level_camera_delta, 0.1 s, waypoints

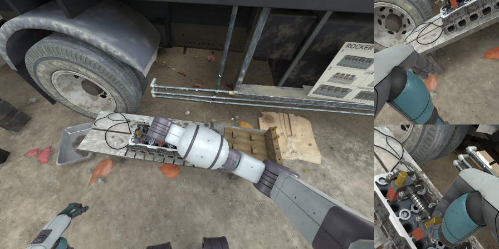R -153 668 394, 1 100 0, -33 0 95, 3, tips 23 41 153, 24 74 155, 9 56 87. L -431 696 -18, 0 100 0, 10 0 -100, 119, tips 21 13 152, 30 -130 154, 6 -130 154. Base. Head -6 55. Camera 1189, 0 82 57, 100 0 0

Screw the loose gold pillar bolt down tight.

R500499500501500501503t501498499i499503499m500500499 L500500500 B500500500
